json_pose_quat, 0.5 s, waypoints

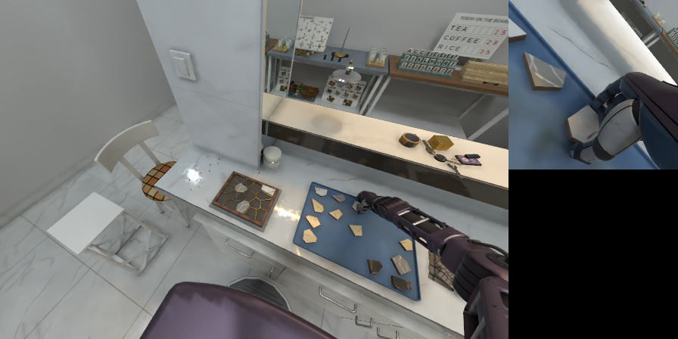R 601 -245 21, 2 0 -100, 99 15 2, 35, tips 12 6 105, 12 72 106, 5 36 62, -8 33 56, -18 32 50. Base. Camera 120 28 687, 56 25 -79, 41 -91 0
{"arm": {"position": [0.601, -0.245, 0.021], "rotation": [0.005, 0.651, 0.759, 0.007], "gripper": 0.035, "thumb": [0.012, 0.006, 0.105], "index": [0.012, 0.072, 0.106], "middle": [0.005, 0.036, 0.062], "ring": [-0.008, 0.033, 0.056], "little": [-0.018, 0.032, 0.050]}, "base": [0.000, 0.000, 0.000]}

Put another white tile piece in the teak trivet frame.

{"arm": {"position": [0.601, -0.245, 0.018], "rotation": [0.006, 0.651, 0.759, 0.007], "gripper": 0.012, "thumb": [0.013, 0.013, 0.105], "index": [0.013, 0.064, 0.106]}}
